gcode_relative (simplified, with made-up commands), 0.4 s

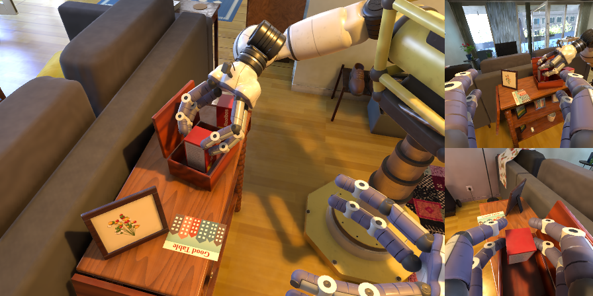R 788 -102 161, 74 42 -52, 55 -83 11, 51, tips 29 -40 233, 29 37 232, -29 46 234, -29 -47 234. L 667 307 269, 64 -76 -7, -76 -63 -13, 202, tips 29 117 235, 29 -117 234, -29 -117 234, -29 117 234. Camera 918 483 759, -22 -64 -73, -95 32 0

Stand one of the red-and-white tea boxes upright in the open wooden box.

T1 G91 G1 X-0.2 Y0.1 Z-28.1 A0.0 B0.0 C0.0 S50.7
